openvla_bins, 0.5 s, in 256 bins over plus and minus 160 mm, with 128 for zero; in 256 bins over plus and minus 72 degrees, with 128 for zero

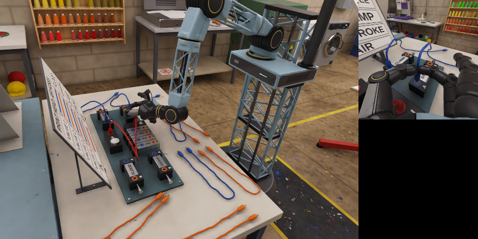R -245 -63 1239, -84 -14 53, 53 -41 74, 0, tips 0 -14 158, 30 94 176, 0 9 161, -30 94 176. Base. Camera 746, 8 -84 -54

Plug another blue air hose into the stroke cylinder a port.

127 129 130 128 128 128 0 128 126 130 128 128 128 128 132 131 128 128 128 128 128 128
